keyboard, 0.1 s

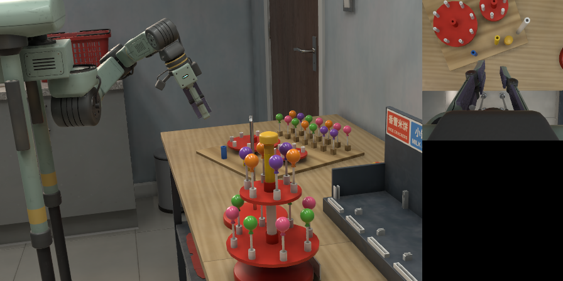R -45 361 1546, 40 92 6, 17 0 -99, 30. Base. Camera 544, -2 28 96, 100 6 0

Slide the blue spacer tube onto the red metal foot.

> d11 f9 w18 l1
